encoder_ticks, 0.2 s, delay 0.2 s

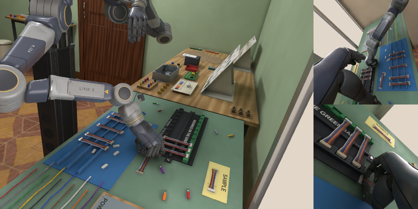R joints 70 58 -113 104 19 -56 60, 469 -235 -3, 2 -1 -100, 100 -4 2, 3, tips 10 34 107, 19 59 108, 6 45 63, -10 42 56, -22 42 51. L joints 47 75 -43 144 96 -84 27, 248 37 319, 10 -24 -97, -37 89 -25, 96, tips 15 12 123, 21 -106 124, 4 -106 125, -13 -107 122, -28 -104 102. Torso joints 582. Base. Camera 634 -814 490, -25 87 -44, 94 33 12
2850,2703,759,3234,2262,1411,2727,3,10,34,107,19,59,108,6,45,63,-10,42,56,-22,42,51,2581,2897,1564,3685,3137,1096,2350,96,15,12,123,21,-106,124,4,-106,125,-13,-107,122,-28,-104,102,582,0,0,2048

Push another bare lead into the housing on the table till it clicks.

2827,2688,761,3237,2252,1401,2738,0,20,55,93,22,39,95,6,45,63,-11,42,56,-21,41,52,2588,2890,1566,3684,3142,1094,2341,96,15,12,123,21,-106,124,4,-106,125,-13,-107,122,-28,-104,102,582,0,0,2048
